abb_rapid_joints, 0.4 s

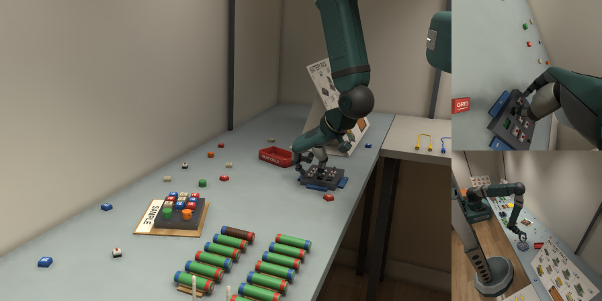R joints 29 75 125 -60 -35, 381 -190 34, -5 -36 -93, 100 -4 -4, 14, tips 15 26 124, 15 67 125, 6 44 72. Torso joints 848. Base. Camera 163 833 426, 39 -87 -31, -91 -41 1
MoveAbsJ [29.5,74.9,125.1,-59.9,-34.8], vmax, fine, tool0;
g_MoveTo 14.1;
Set_thumb [15.2,26.5,124.3];
Set_index [15.3,67.5,124.9];
Set_middle [6.2,43.7,72.2];
Set_torso [848.3];
Set_base [0.0,0.0,0.0];

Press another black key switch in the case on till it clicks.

MoveAbsJ [29.6,73.2,126.7,-60.3,-33.0], vmax, fine, tool0;
g_MoveTo 12.9;
Set_thumb [15.2,27.4,124.3];
Set_index [15.4,66.7,125.5];
Set_middle [6.2,43.7,74.0];
